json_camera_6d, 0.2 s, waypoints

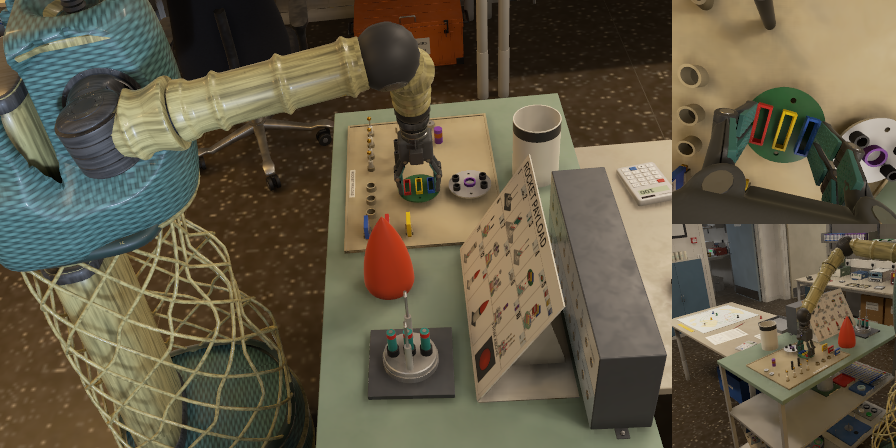R 204 -101 2034, 13 74 66, 99 -8 -11, 74. Base. Camera 1349, -13 -73 -67
{"arm": {"position": [0.204, -0.101, 2.034], "rotation": [0.023, -0.670, 0.742, 0.991, -0.084, -0.107], "gripper": 0.074}, "base": [0.000, 0.000, 0.000]}

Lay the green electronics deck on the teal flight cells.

{"arm": {"position": [0.198, -0.130, 2.002], "rotation": [0.024, -0.669, 0.743, 0.991, -0.084, -0.107], "gripper": 0.065}, "base": [0.000, 0.000, -0.001]}
